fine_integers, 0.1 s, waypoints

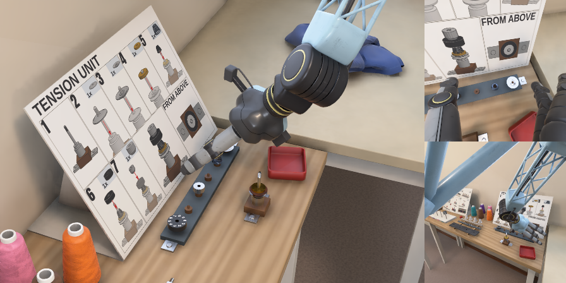R 704 -177 67, 59 -28 -76, -43 -90 0, 152, tips 0 -92 176, 30 124 157, 0 90 178, -30 124 157. Camera 532 808 778, 15 -80 -58, -98 -20 2
70351,-17718,6676,27475,-6159,10106,15230,0,-9235,17641,3034,12447,15698,0,8991,17801,-3034,12411,15705

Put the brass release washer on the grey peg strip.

69820,-17013,6686,27200,-7887,8895,13985,0,-8151,17559,3034,12448,15697,0,7913,17773,-3034,12421,15694
